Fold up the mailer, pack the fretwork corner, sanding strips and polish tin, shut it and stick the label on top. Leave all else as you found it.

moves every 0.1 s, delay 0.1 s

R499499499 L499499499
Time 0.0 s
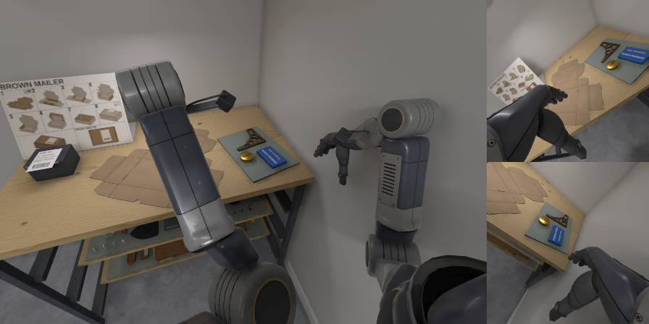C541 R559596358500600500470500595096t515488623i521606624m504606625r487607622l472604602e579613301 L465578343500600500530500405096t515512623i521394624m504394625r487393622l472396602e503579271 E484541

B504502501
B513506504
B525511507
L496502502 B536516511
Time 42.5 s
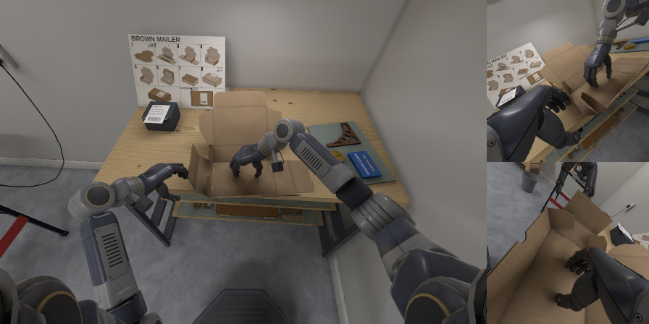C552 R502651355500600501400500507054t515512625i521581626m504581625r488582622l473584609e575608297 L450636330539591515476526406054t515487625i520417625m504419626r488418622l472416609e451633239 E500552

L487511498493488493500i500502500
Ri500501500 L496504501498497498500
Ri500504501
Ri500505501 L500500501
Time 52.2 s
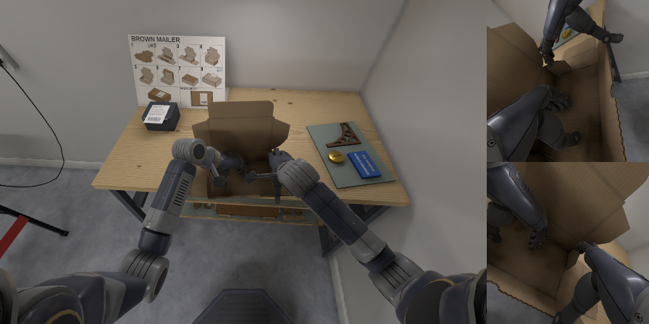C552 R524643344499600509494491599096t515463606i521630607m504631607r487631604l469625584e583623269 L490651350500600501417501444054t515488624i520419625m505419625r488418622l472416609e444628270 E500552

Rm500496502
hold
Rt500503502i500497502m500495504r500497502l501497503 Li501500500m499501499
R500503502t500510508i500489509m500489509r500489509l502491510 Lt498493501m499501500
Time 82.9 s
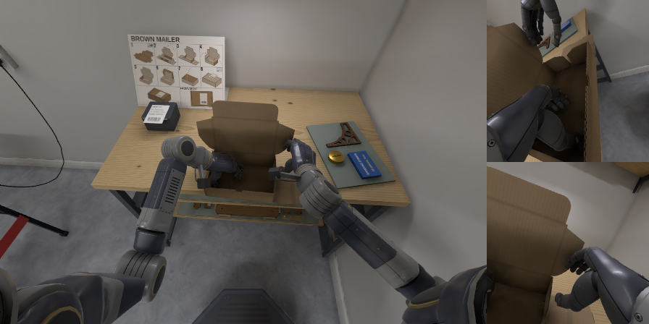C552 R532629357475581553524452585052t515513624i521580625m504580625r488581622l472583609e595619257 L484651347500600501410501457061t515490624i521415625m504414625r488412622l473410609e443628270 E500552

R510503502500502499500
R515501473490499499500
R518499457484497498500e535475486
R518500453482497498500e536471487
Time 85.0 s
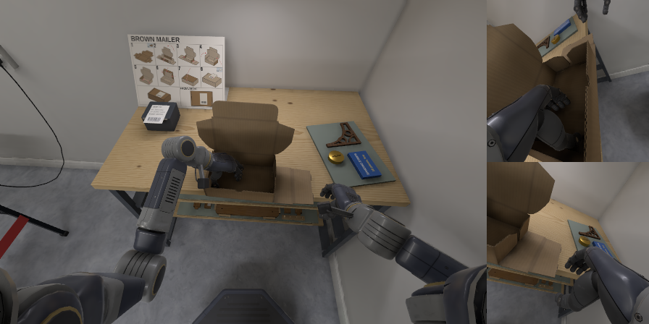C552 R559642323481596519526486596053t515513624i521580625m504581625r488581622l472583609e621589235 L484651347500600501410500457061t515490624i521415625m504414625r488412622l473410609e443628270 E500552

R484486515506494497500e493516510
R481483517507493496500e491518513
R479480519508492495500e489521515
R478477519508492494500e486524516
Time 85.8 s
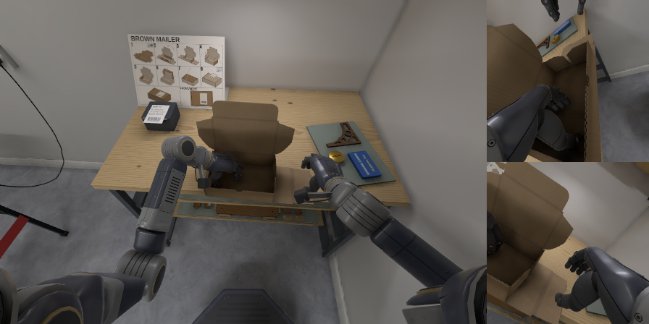C552 R544625337487592537502463593053t515513624i521580625m504581625r488581622l472583609e611607247 L484651347500600501410500457061t515490624i521415625m504414625r488412622l473410609e443628270 E500552

R481474512508494493500e467529513
R483477510507495493500e464528511
R486480506506496492500e460527508
R489485503504497492500e456525503
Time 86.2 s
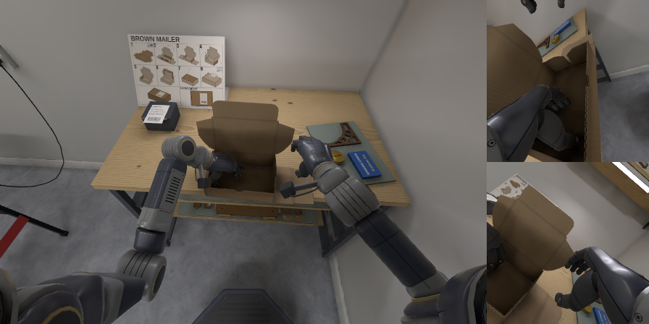C552 R536613342493588547490452587053t515513624i521580625m504581625r488581622l472583609e597619253 L484651347500600501410500457061t515490624i521415625m504414625r488412622l473410609e443628270 E500552

R492490500501498493500e453523499
R494495499499499495500e453519496
R495499499498500499500e457515493
R496500500498501505500e464511491
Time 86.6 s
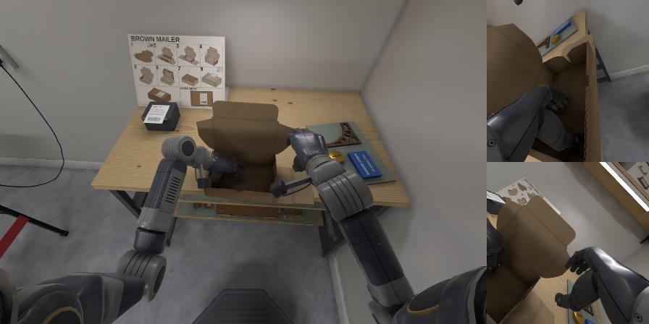C552 R533609342500587549482452586053t515513624i521580625m504581625r488581622l472583609e577629253 L484651347500600501410500457061t515490624i521415625m504414625r488412622l473410609e443628270 E500552

R498502501498502509500e470507490
R500504501497503510500e473505489
R501508499496503510500e475504487
R502512497496504510500e478503484
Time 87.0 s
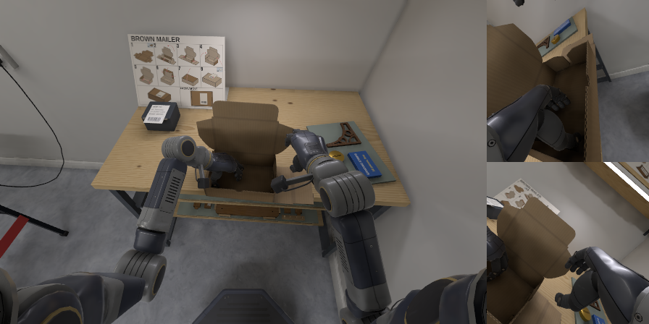C552 R532609342491589546489454588053t515513624i521580625m504581625r488581622l472583609e563633248 L484651347500600501410500457061t515490624i521415625m504414625r488412622l473410609e443628270 E500552

R504516495495504509500e480501482
R506519493494504507500
R507523491493504506500
R509525489492504505500e489498479
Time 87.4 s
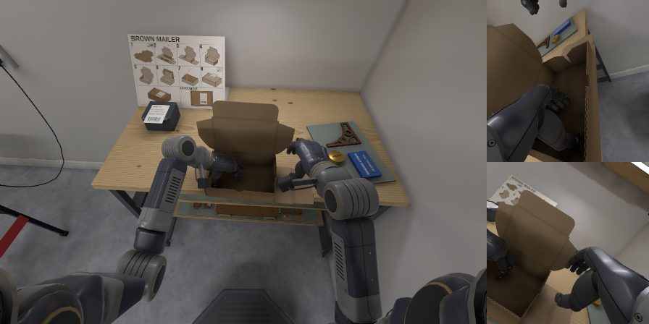C552 R533616339482590539500460592053t515513624i521580625m504581625r488581622l472583609e554633240 L484651347500600501410500457061t515490624i521415625m504414625r488412622l473410609e443628270 E500552

R510526487492504504500e494497479
R512527485492504502500e496496478
R515525486493504502500e498496479
R515522488493504502500e501496483
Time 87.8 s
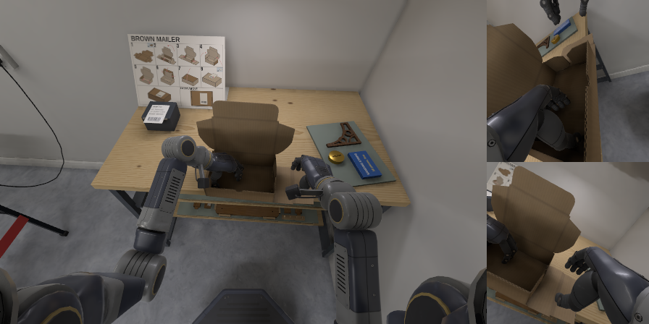C552 R538627333479593529508472596053t515513624i521580625m504581625r488581622l472583609e551632230 L484651347500600501410500457061t515490624i521415625m504413625r488412622l473410609e443628270 E500552

R516520489494505502500e502495484
R516517490495506502500e503496484
R516515490496505502500e505496486
R517513491497505501500e506497487
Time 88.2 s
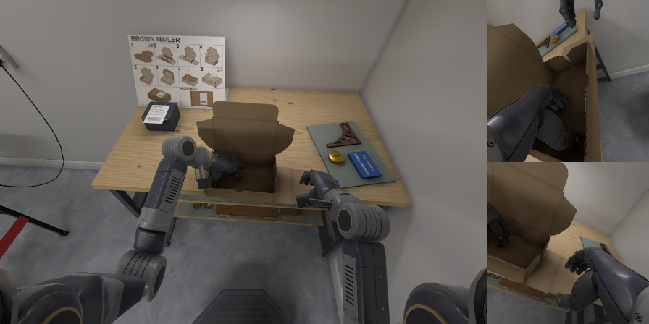C552 R545636328477595523516480597053t515513624i521580625m504581625r488581622l472583609e551630223 L484652347500600501410500457061t515490624i521415625m504413625r488412622l473410609e443628270 E500552

R517511492497505500500e506497489
R516509493498504500500e506497491
R515507494498504500500e506496492
R514506495498504499500e506497493
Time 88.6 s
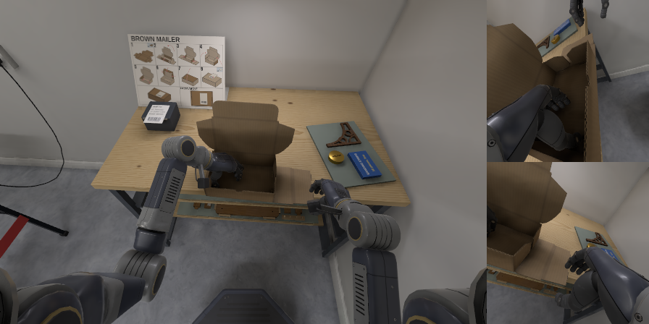C552 R553641324478595521523484596053t515513624i521580625m504581625r488581622l472583609e554628218 L484651347500600501410500457061t515490624i521415625m504413625r488412622l473410609e443628270 E500552

R512505496499503499500e506497494
R510504497499502499500e505498495
R508503498499502499500e504498497
R506503498e503499497
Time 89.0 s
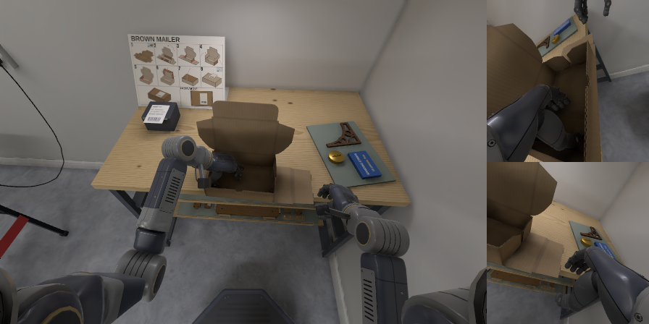C552 R559643322479596520527486595053t515513624i521580625m504581625r488581622l472583609e557627215 L484651347500600501410500457061t515490624i521415625m504413625r488412622l473410609e443628270 E500552

R504502499e502499498
hold
hold
hold
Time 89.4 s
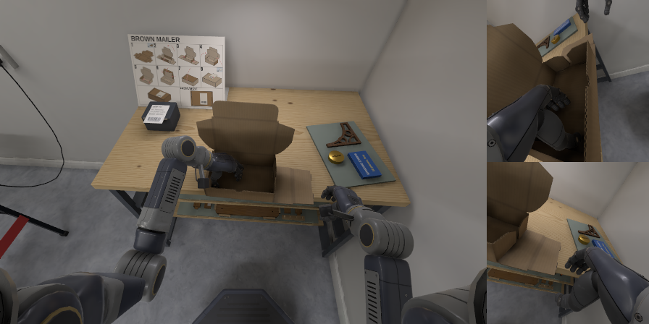C552 R561644321480596520528486595053t515513624i521580625m504581625r488581622l472583609e558627214 L484651347500600501410500457061t515490624i521415625m504413625r488412622l473410609e443628270 E500552

R499517503500503500500
R498532506499504500500
R496533505
R493525503500501499500
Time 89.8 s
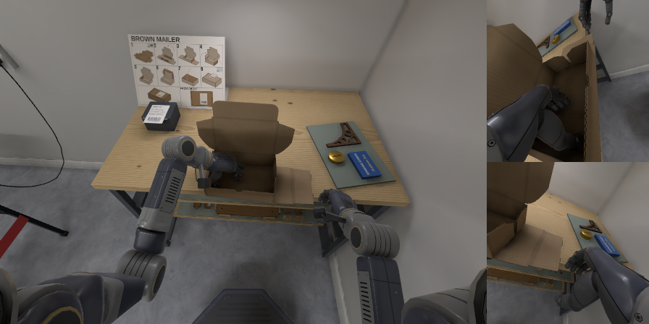C552 R560653323481596519531487594053t515513624i521580625m504581625r488581622l472583609e558626213 L484651347500600501410500457061t515490624i521415625m504413625r488412622l473410609e443628270 E500552

R489514501
R489504502
R493497501500498503500
R496491501501496506500
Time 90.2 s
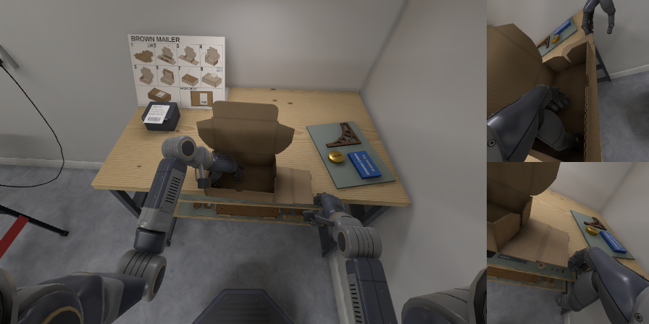C552 R557658323481596520532487594053t515513624i520581625m504581625r488581622l472583609e558625211 L484651347500600501410500457061t515490624i521415625m504413625r488412622l473410609e443628270 E500552

R496487502501495507500
R496486502501494508500
R495486502502492511500i502499501
R493484502503491512500
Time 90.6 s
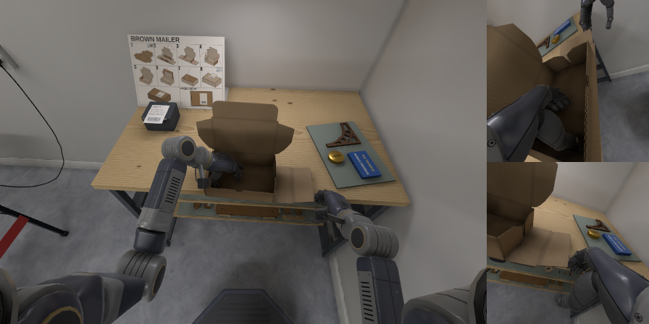C552 R556652323469593520527489596053t515513624i520581625m504581625r488581622l472583609e558626213 L484651347500600501410500457061t515490624i521415625m504414625r488412622l473410609e443628270 E500552

R490483503503489510500i503498500
R488482503503486507500i503498500
R485481504504482502500
R483480505505478497500
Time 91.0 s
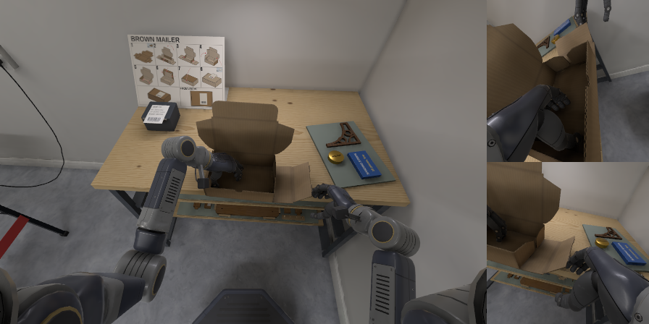C552 R553645324454587517512487598053t515513624i521581625m504581625r488581622l472583609e557628217 L484651347500600501410500457061t515490624i521415625m504414625r488412622l473410609e443628270 E500552

R481482506508476491500
R480485508511476487500
R480487509513476486500
R481487510513476487500
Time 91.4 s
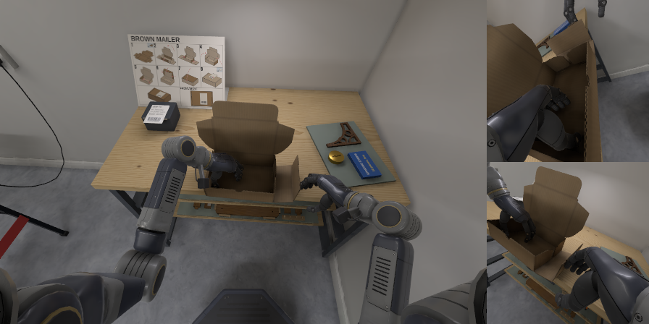C552 R546637326462591515476474594052t515513624i522579626m504581625r488581622l472583609e555631228 L484651347500600501410500457061t515490624i521415625m504414625r488412622l473410609e443628270 E500552

R482489511514475491500i500501500
R483491513514474495500
R483495514513476498500i500503500
R483498514511478501500i500504500
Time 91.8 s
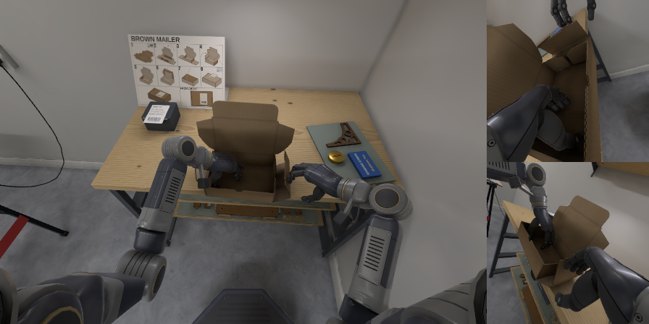C552 R539633331465591522441461571051t515513624i522577625m504581625r488581622l472583609e551633240 L484651347499600501410500457061t515490624i521415625m504414625r488412622l473410609e443628270 E500552

R483502515510478503500i500505500
R482505517509478504500
R481509518508479505500i499504500
R482510518507480506500
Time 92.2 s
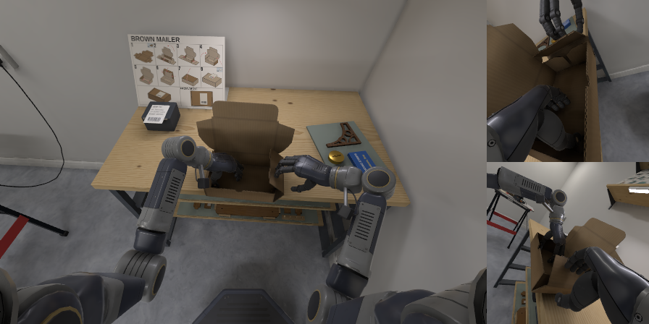C552 R531634337453586521425448541053t515513624i522581625m504581625r488581622l472583609e547633254 L484651347500600501410500457061t515490624i521415625m504414625r488412622l473410609e443628270 E500552

R484508515504484503500e492492531
R488507513501489499500
R489506513500491497500i500499500
R490506513499491497500i500498500
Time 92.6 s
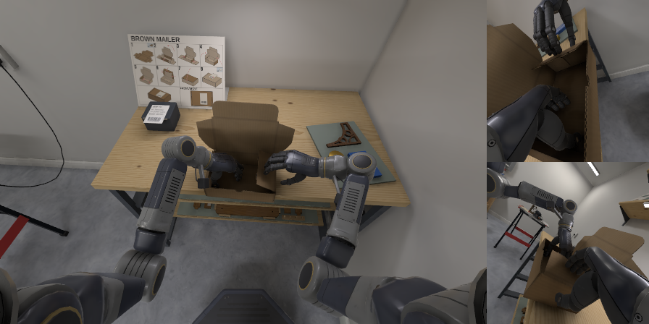C552 R524637343446583514420444520054t515513624i521583625m504580625r488581622l472583609e544629267 L484651347500600501410500457061t515490624i521415625m504414625r488412622l473410609e443628270 E500552

R489507512499491497500i500498500
R489507511499492496500i500498500
R493506508498494493500
R497506505498497488500
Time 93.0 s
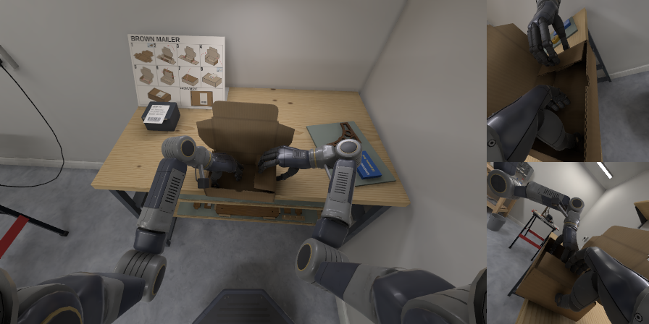C552 R520639347449586506415448510054t516512624i521581625m504581625r488581622l472583609e543626277 L484651347500600501410500457061t515490624i521415625m504414625r488412622l473410609e443628270 E500552

R499508503498497483500t499502500m500500501
R500510502498496480500
R502511501498496480500
R503511501499496480500
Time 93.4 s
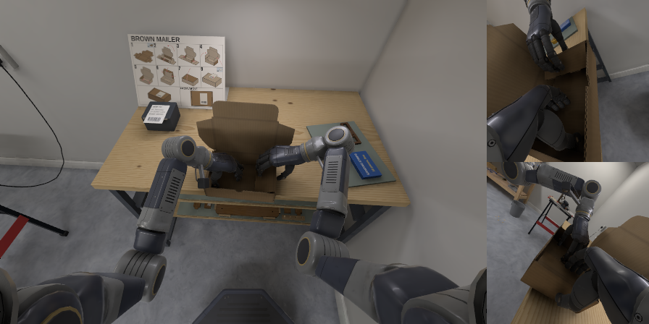C552 R521643348472596501404472506053t515513624i521581625m504581626r488581622l472583609e544624280 L484651347500600501410500457061t515490624i521415625m504414625r488412622l473410609e443628270 E500552

R505510501499496482500
R507510501499496485500m500499500
R508508500499496490500
R507505500500497494500
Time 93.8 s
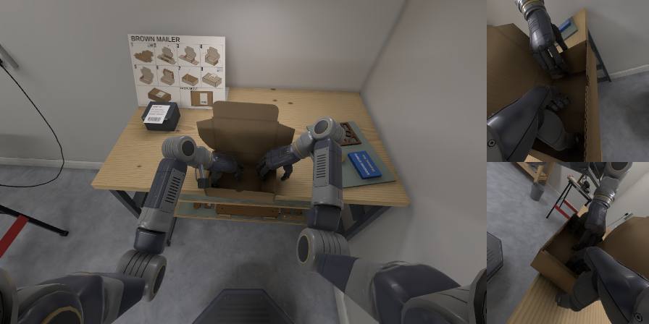C552 R525647349496600500400496500053t515513624i521582625m504581626r488581622l472583609e544623283 L484651347500600501410500457061t516490624i521415625m504413625r488412622l473410609e443628270 E500552

R505502500
R502501500i500498500m500499499
R500501500500500499500m500498499
Ri500497500
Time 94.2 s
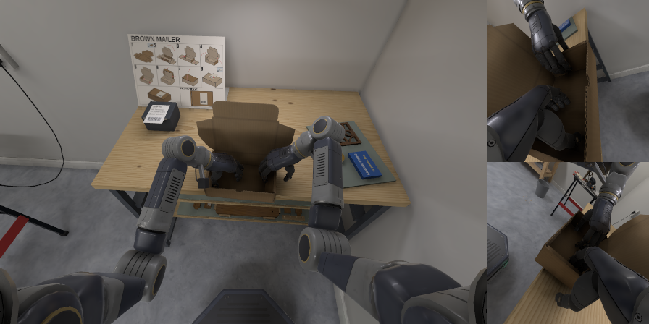C552 R527648349500600500400500498054t515513624i521582625m504581625r488581622l472583609e545622283 L484651347500600501410500457061t516490624i521415625m504413625r488412622l473410609e443628270 E500552

Rt500503500i500499500m500499500r500498500l500498500
Rt500505500m500500501r500495500l500496500
Ri500500501m500501500l500496500
Rt500504500r500495500l500496500
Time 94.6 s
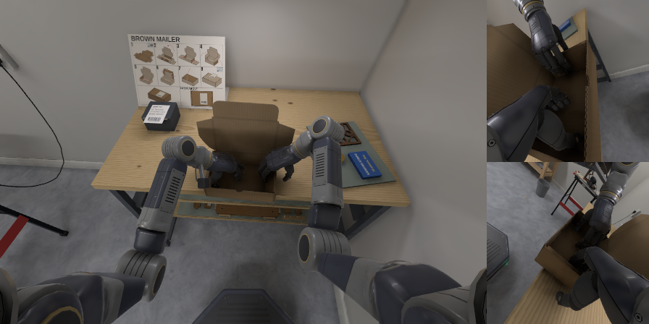C552 R527648349500600500400500498050t515517624i521582625m504581626r488578622l472580609e545622283 L484651347500600501410500457061t516490624i521415625m504413625r488412622l473410609e443628270 E500552

Rt500504500r499500500l500496500
Ri500501499l500496500
Rt500503500i500502499l500496500
Rt500503500l500495500
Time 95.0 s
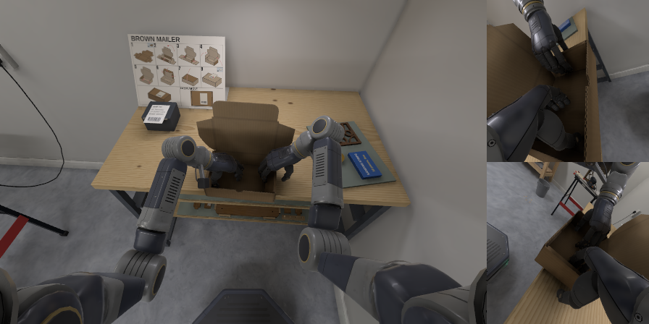C552 R527648349500600500400500498048t515521624i521584625m504582625r487578622l472575609e545622283 L484651347500600501410500457061t516490624i521415625m504413625r488412622l473410609e443628270 E500552

Rt500503500r501499500l500495500
Rt500503500l500495500
Rt500503500r500499500l501500500
Rt500503500l500501500
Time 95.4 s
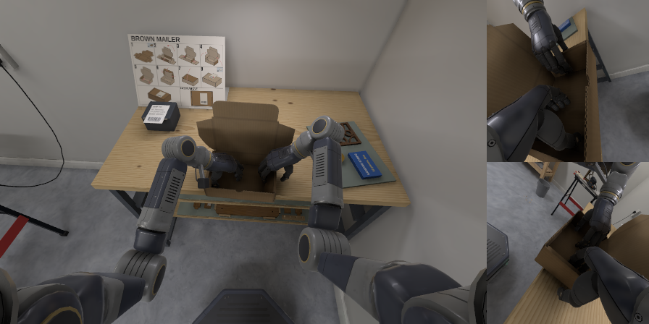C552 R527648349500600500400500498045t515524624i521585625m504582625r488578622l472570609e545622283 L484651347500600501410500457061t516490624i521415625m504413625r488412622l473410609e443628270 E500552

Rt500503500
Rt500503500
Rt500503500
Rt499503500
Rt499503500
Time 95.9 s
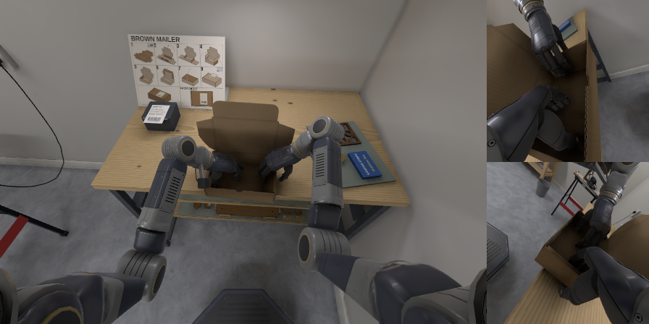C552 R527648349500600500400500498040t516529624i521585625m504582625r487579622l472572609e545622283 L484651347500600501410500457061t516490624i521415625m504413625r488412622l473410609e443628270 E500552

Rt500503500
hold
Rt500502500
Rt500502500
Rt500502500
Rt500502500
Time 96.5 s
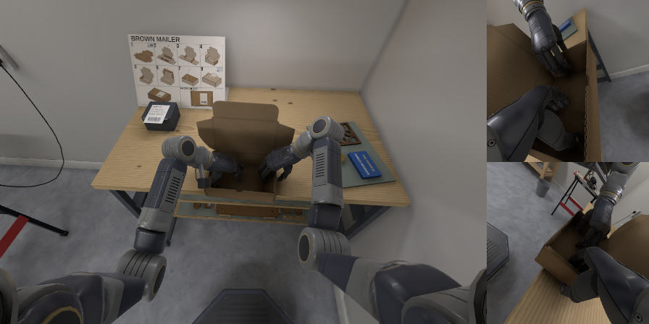C552 R527648349500600500400500498035t515534624i521585625m504582625r487579622l472572609e545622283 L484651347500600501410500457061t516490624i521415625m504413625r488412622l473410609e443628270 E500552

Rt500502500
Rt500502500
Rt500502500
Rt500502500
Rt500502500
Rt500502500
Rt500502500
Rt499502500
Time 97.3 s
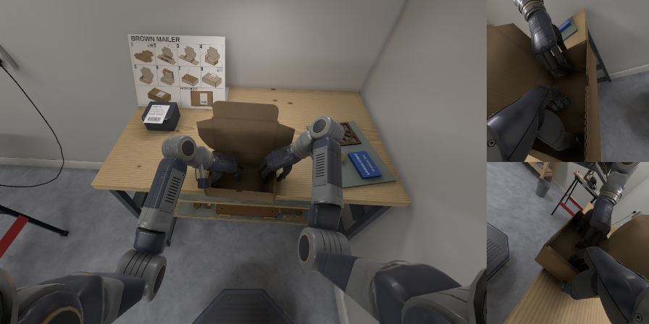C552 R527648349500600500400500498031t516538624i521585625m504582625r487579622l472572609e545622283 L484651347500600501410500457061t516490624i521415625m504413625r488412622l473410609e443628270 E500552

Rt499502500
Rt500502500
Rt500503500
Rt500503500
Rt500501499i500498500l500508500
Rt501511495i500491500m500496500r500498500
